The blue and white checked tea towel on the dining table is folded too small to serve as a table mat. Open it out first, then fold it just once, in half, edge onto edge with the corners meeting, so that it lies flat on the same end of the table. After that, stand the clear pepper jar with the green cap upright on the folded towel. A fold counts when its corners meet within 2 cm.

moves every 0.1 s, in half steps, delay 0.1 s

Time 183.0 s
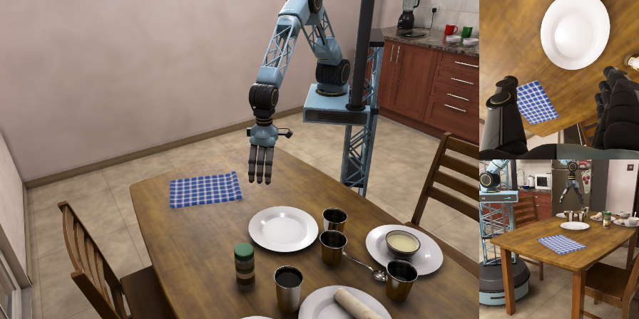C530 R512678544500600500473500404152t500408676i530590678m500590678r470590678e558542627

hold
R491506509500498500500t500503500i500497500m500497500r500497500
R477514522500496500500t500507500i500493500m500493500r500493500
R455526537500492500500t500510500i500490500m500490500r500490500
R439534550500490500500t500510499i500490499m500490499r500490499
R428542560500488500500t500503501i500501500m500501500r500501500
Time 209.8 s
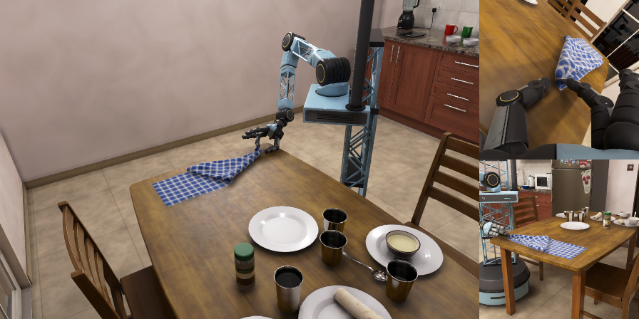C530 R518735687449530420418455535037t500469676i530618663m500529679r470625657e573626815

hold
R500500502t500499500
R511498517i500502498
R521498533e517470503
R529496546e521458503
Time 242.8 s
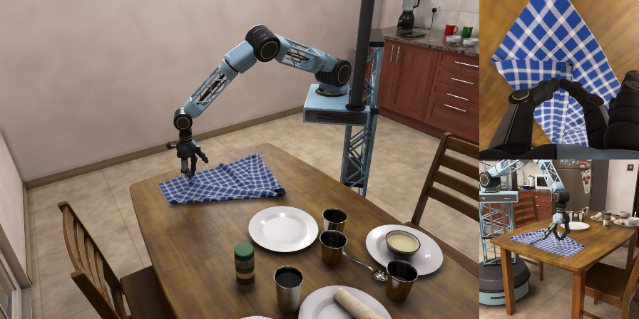C530 R428724610500600500532500595000t500490676i530620661m500509679r470616664e516582627

Ri500498501
R498500502t500500499m500497498
R498502510500496500500t500492500i500502498m500506500r500503498
R497506517t500480501i500506495m500519501r500508494
R495508521502494500500t500476500i500507495m500524500r500510492
R495508519502494500500
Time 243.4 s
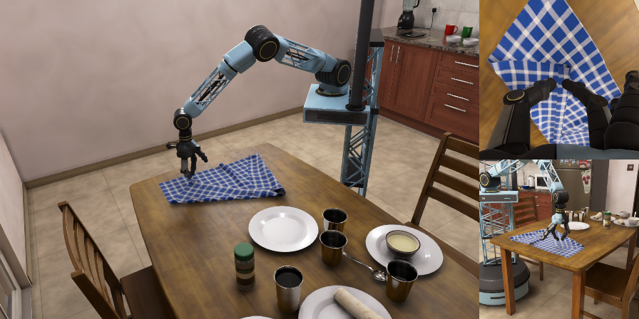C530 R427725613500600501529499596026t500475676i530623659m500524679r470621660e515583628

R497506517502494500500t500490500m500509500
R496504515m500503500
R498502510500498500500t500499500
Rm500499500
Rm500499500
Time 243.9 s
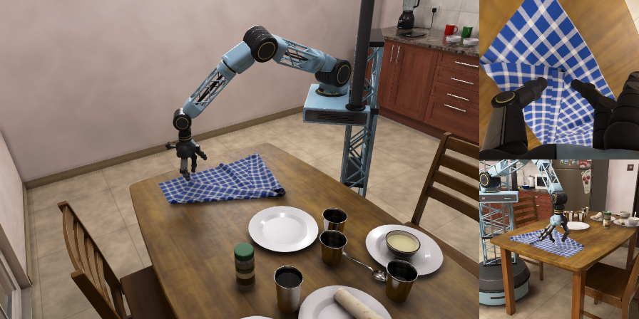C530 R426727616501600501526499596044t500465676i530624658m500533678r470624657e514583629

hold
Rt500501500
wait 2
R502518500
R502536500
R502546500
R498538500
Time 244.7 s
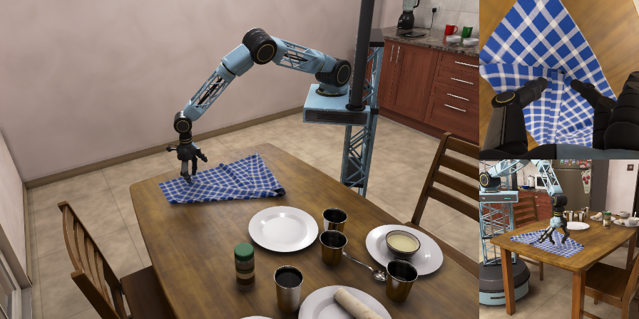C530 R426732615501600502526498596043t500466676i530624658m500532678r470624657e513587629

R500532502
R500526500
R502516500
R502506500
hold
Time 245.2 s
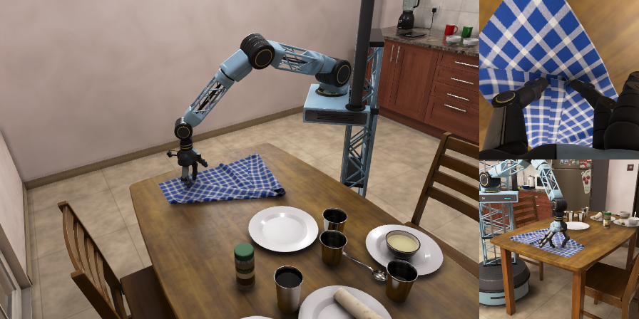C530 R426737616500600501526499596043t500466675i530624658m500532678r470624657e511590629

hold
R500504498t500501501m500497500
R499504496500500500500t500504501m500494500
R499504494t500507501m500491500
R499504494t500509500m500489499
R499504494500500500500t500511500m500494500
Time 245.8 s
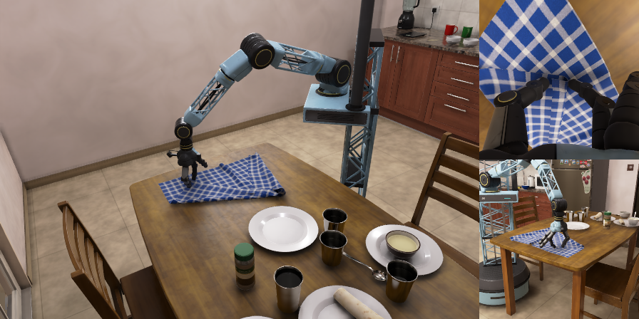C530 R426737614500600500526500596031t500471676i530624658m500525678r470624657e511590628

R499504496t500505500m500494500
R499504496t500505500m500495500
R499504496t500502499m500496498
R499504494t500508497i500498502m500488495r500495504
R499504494t500513495i500494505m500481492r500493506
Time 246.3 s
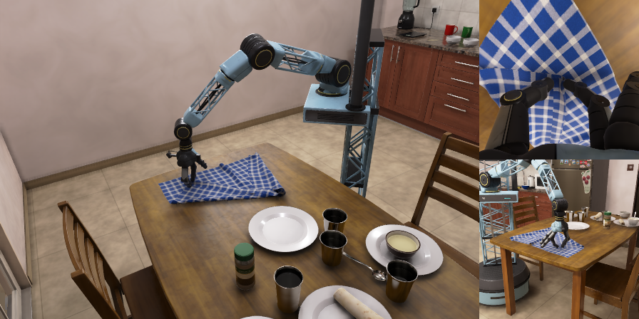C530 R426738613500600500526500596014t500479675i530624658m500517677r470624657e511591628

Rt500514495i500491508m500481492r500493506
R500500498i500491507m500487495r500492506
R500500500t500507498i500492506m500491497r500492506
Rt500506499i500494504m500493498r500492506
Rt500504499m500496499r500492505
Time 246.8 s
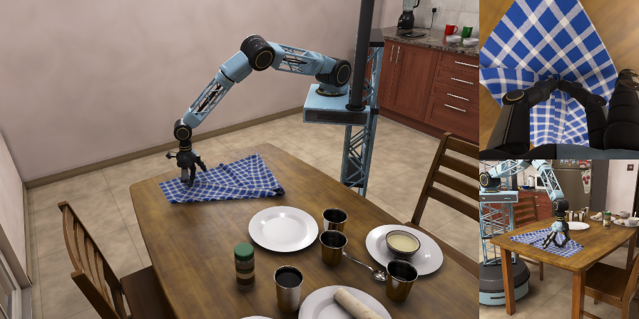C530 R425738612500600500526500596000t500485674i530610669m500507674r470613666e511592628

Rt500503500i500499500m500498500r500492505
Rt500501500i500503498m500500501r500492504
Ri500506496m500502501
R500502500t500503499i500509494m500496499r500499500
R500502498t500508497m500489495
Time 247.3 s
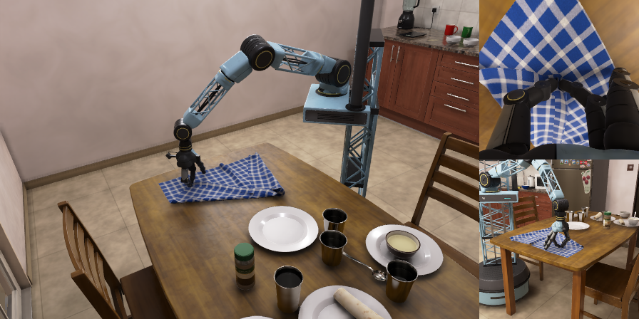C530 R425738612500600500526500596001t500485674i530606672m500510676r470602673e511592628

Rt500511496i500504497m500484493r500498501
R500502500i500501499r500495503
Rr500494503
Ri500502499m500484493r500495502
R500496498i500503498
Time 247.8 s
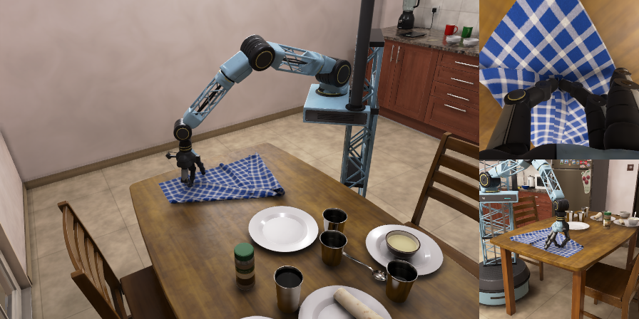C530 R425738612500600500526500596000t500486674i530605672m500509676r470597675e511592627

R499482494r500498501
R498468488t500511496i500501499
R498458484i500499500
R498460484i500498501
R498466486i500495503m500483492
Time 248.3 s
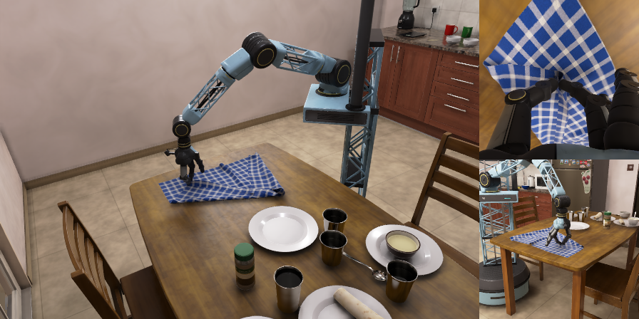C530 R425731609500600500526500596000t500487674i530606671m500509676r470595676e513588627

R498476490t500511495i500494503
Ri500496502
R500496498i500497501
R500500500i500496502
hold
Ri500496502
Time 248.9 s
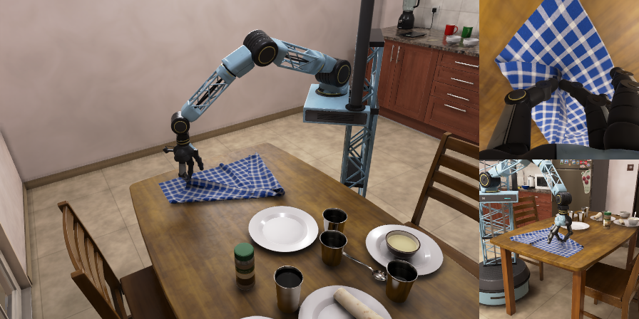C530 R425728607500600500526500596000t500487674i530599675m500509676r470595676e514587626

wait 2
Ri500498500
R503488495500498500500
R506470485500494500500i500499500
R511450470500490500500
R514436459500486500500
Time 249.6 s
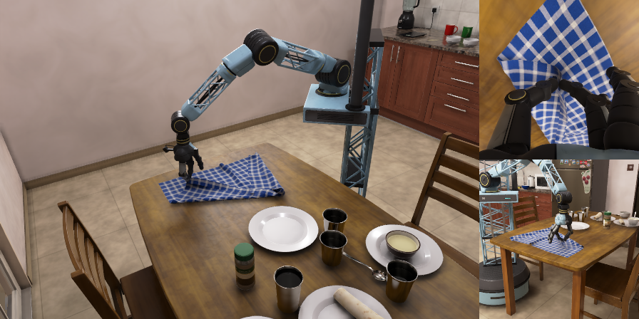C530 R425724605500600500524500597000t500487674i530594676m500509676r470595676e516584626

R516428449500484500500
R517428439498484500500
R515436431500482500500
R515444425500480500500
R516454419500480500500
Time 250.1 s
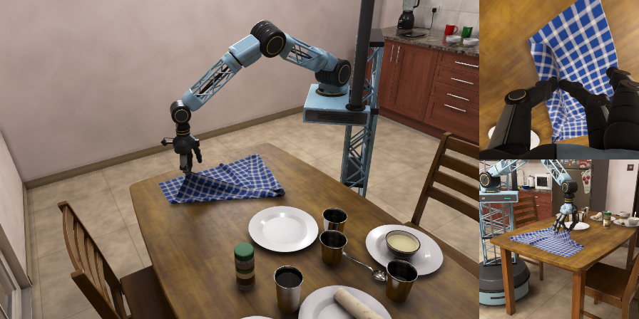C530 R429707591500600500510500600000t500487674i530595676m500509676r470595676e523577622

R513464415500480500500
R510480409500480500500
R510494407500480500500
R508506408500482500500
R506518408498482500500
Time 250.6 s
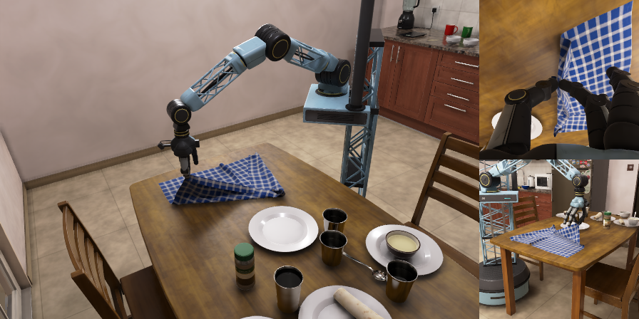C530 R432701568499600501492499600000t500487674i530595676m500509676r470595676e525583615

R504530410498482500500
R505540414498480500500
R504548420500480500500
R502556425500480500500
R502564433498480500500
